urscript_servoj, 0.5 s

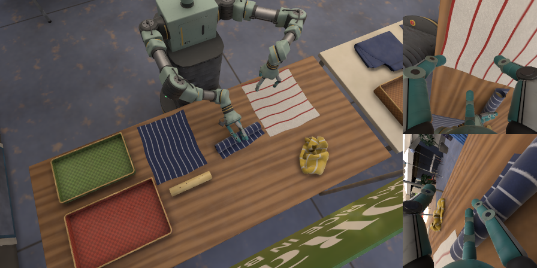R joints 95 6 -125 93 43 -81 -37, 679 12 59, 91 6 -41, -41 -3 -91, 54, tips 0 -76 147, 11 7 154, -15 7 155. L joints 95 52 -85 110 -125 120 68, 463 265 119, 0 0 -100, 65 76 0, 99, tips 0 58 147, 50 -29 147, -50 -29 147. Torso joints 252. Base. Camera 991 -363 1203, -34 16 -93, 41 91 1
servoj([1.6636, 0.1021, -2.1793, 1.6169, 0.7548, -1.4189, -0.6528]) # right
rq_move(158) # right
set_thumb([0.000, -0.076, 0.147]) # right
set_index([0.011, 0.007, 0.154]) # right
set_middle([-0.015, 0.007, 0.155]) # right
servoj([1.6503, 0.9001, -1.4800, 1.9183, -2.1859, 2.0890, 1.1840]) # left
rq_move(77) # left
set_thumb([0.000, 0.058, 0.147]) # left
set_index([0.050, -0.029, 0.147]) # left
set_middle([-0.050, -0.029, 0.147]) # left
set_torso([0.252])
set_base([0.000, 0.000, 0.0000])

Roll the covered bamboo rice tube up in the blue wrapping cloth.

servoj([1.6470, 0.0825, -2.1871, 1.4964, 0.7245, -1.3013, -0.7213]) # right
rq_move(152) # right
set_index([0.012, 0.012, 0.155]) # right
set_middle([-0.015, 0.008, 0.156]) # right
rq_move(75) # left
set_index([0.051, -0.029, 0.147]) # left
set_base([0.000, 0.000, -0.0004])
